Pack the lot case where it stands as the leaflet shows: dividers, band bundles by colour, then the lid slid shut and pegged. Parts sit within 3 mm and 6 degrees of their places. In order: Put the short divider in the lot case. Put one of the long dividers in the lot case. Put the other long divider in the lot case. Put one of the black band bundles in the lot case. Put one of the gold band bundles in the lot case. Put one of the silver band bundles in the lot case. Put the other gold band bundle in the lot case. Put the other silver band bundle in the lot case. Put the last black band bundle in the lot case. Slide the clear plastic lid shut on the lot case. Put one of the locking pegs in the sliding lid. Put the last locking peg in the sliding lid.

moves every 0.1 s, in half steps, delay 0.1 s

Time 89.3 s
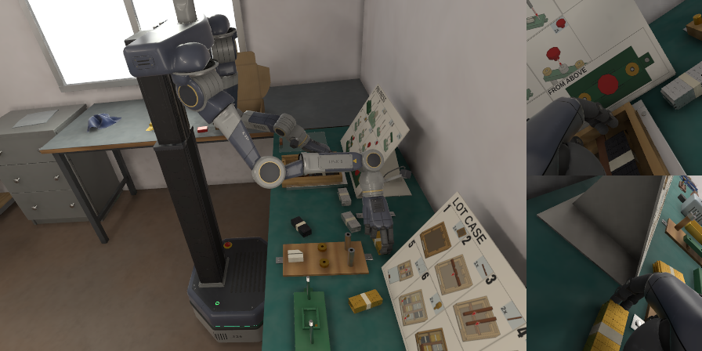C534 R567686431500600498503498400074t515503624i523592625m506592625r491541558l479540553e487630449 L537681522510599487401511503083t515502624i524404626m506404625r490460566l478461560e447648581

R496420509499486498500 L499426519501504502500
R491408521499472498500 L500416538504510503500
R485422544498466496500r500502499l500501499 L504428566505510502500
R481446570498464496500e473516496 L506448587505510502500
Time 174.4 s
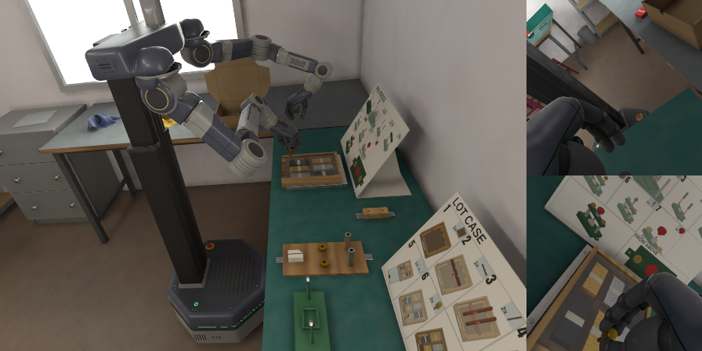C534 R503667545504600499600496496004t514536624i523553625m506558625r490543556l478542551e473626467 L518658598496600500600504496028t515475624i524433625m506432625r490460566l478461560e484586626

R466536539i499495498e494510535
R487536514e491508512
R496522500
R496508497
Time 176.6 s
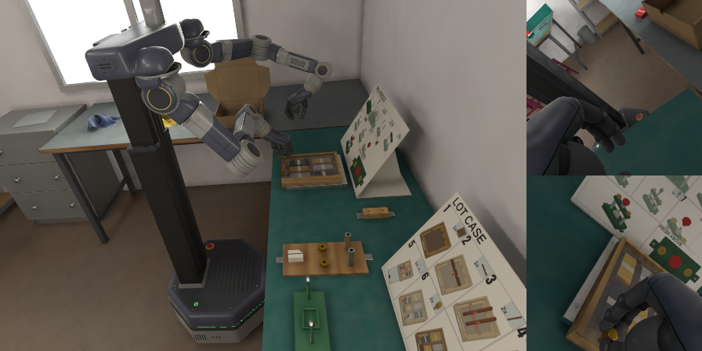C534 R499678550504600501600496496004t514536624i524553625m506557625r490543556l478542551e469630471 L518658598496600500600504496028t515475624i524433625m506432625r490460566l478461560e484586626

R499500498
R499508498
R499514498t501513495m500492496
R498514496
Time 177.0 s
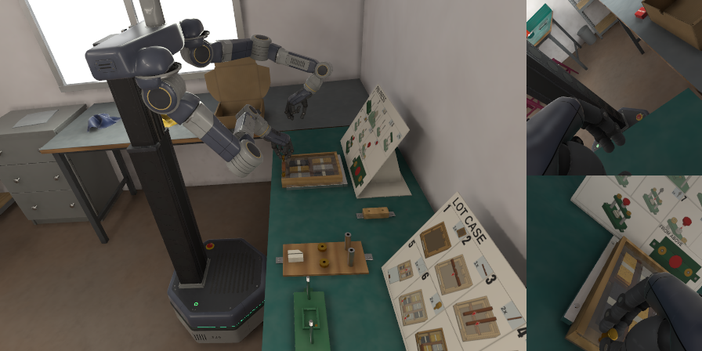C534 R499680550504600501600496496004t514536624i524553625m506557625r490543556l478542551e468630471 L518658598496600500600504496028t515475624i524433625m506432625r490460566l478461560e484586626

R498510496
hold
hold
R499500498502500499500t501510497i499497499m500494498
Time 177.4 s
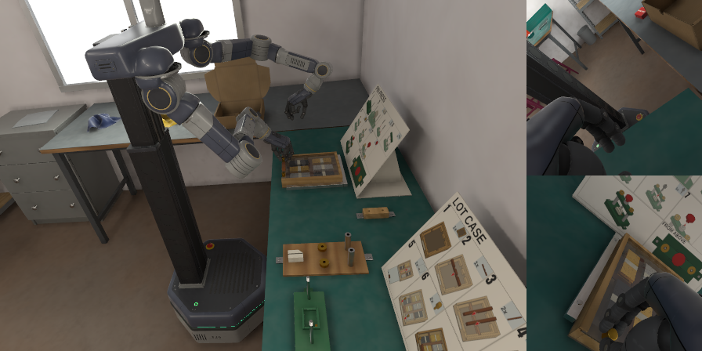C534 R499681549505600501600496496004t514536624i524553625m506557625r490543556l478542551e468631471 L518658598496600500600504496028t515475624i524433625m506432625r490460566l478461560e484586626

Rt500503499i500499499m500498499
Rt500499500i500501500m500501500
R499494498t500498500i500502500m500502500
R499476498498500501500t500497500i500504500m500503500
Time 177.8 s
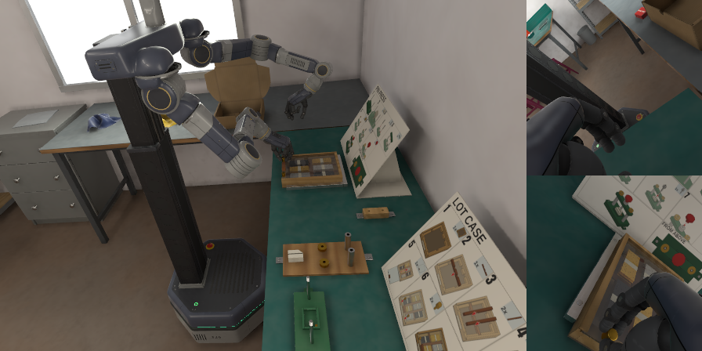C534 R499681549505600502600495496007t514534624i524554625m506558625r490543556l478542551e468631470 L518658598496600500600504496028t515475624i524433625m506432625r490460566l478461560e484586626

R498454496t500496500i500504500m500504500e517486502
R491432487500500500500t500489500i500515500m500512500r500499502l500499504e519484492
R485418472t501488500i500516500m500513500r500498506l500499503e515486481
R472426449i500514500m500510500r500500505l501498506e501492463
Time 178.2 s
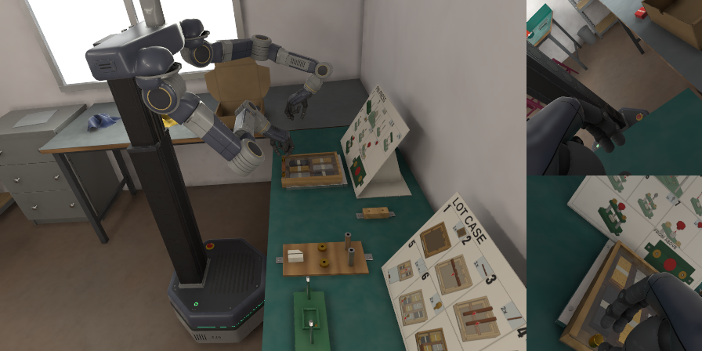C534 R498670548505600501600496496025t514526624i524564625m506567625r490542558l478541553e471628469 L519658598496600500600504496028t515475624i524433625m506432625r490460566l478461560e484586626

R463442431r500499503l500499503e489498447
R461454428r500500502l500500503e483500443
R465462430r500500502l500500502e481500449
R471472447r500500502e485498460
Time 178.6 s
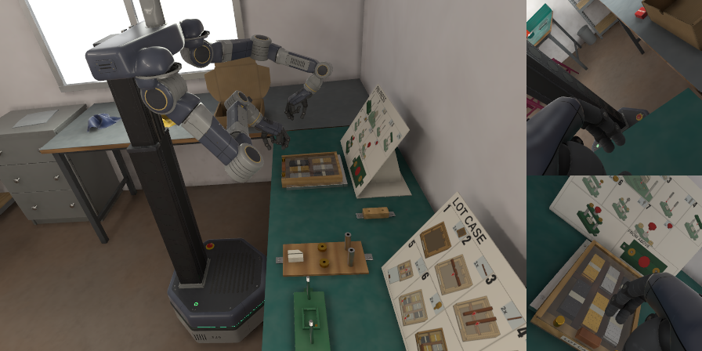C534 R492657534505600502600495496040t515520624i524574625m506574625r490541563l478540557e468628457 L518658598496600500600504496028t515475624i524433625m506432625r490460566l478461560e484586626

R480482463r500500502l501500501
R490490481l501500501
R494496494r500500502
Rr500499501
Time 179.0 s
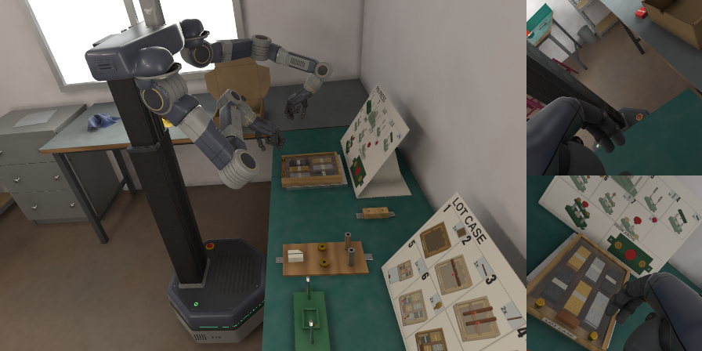C534 R488654527505600502600495496040t515519624i524574625m506574625r490541565l479540559e466627453 L518658598496600500600504496028t515475624i524433625m506432625r490460566l478461560e484586626

Rr500499501
hold
hold
hold
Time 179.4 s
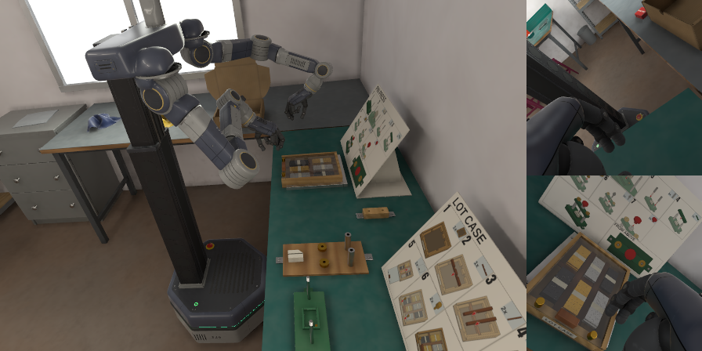C534 R488654527504600501600496496040t515519624i524574625m506574625r490540566l479540559e466627453 L518658598496600500600504496028t515475624i524433625m506432625r490460566l478461560e484586626

hold
hold
hold
hold
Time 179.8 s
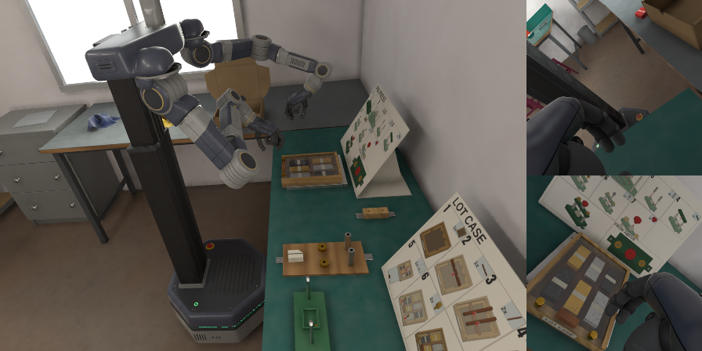C534 R488654527504600501600496496040t515519624i524574625m506574625r490540566l479540559e466627453 L518658598496600500600504496028t515475624i524433625m506432625r490460566l478461560e484586626

hold
hold
hold
hold
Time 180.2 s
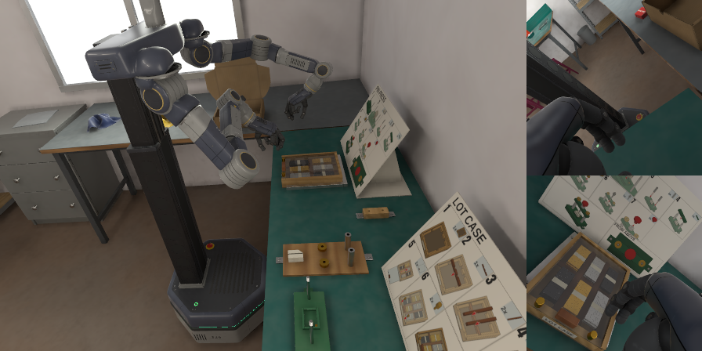C534 R488654527504600501600496496040t515519624i524574625m506574625r490540566l479540559e466627453 L518658598496600500600504496028t515475624i524433625m506432625r490460566l478461560e484586626

done
